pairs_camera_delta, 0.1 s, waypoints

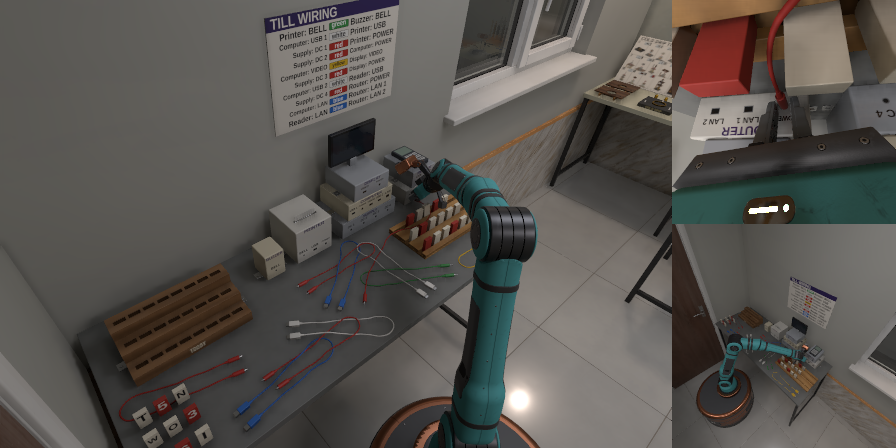R 303 -106 1633, -31 28 91, -74 52 -42, 20. Camera 1807, 0 -77 -64

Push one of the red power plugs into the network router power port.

position x=+2 y=+3 z=-3 rotation rx=+0.4 ry=+0.2 rz=+0.9 grip=-1
